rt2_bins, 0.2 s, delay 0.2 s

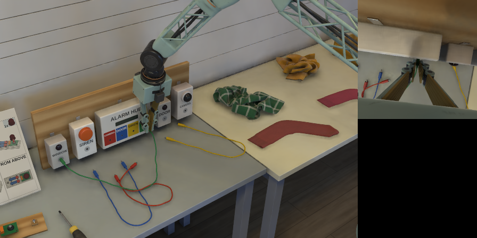R 457 -859 80, 0 -19 -98, -100 1 0, 10. Camera 1257 412 1127, -50 -66 -56, -80 59 1

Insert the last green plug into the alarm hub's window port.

0 128 129 128 128 128 128 255
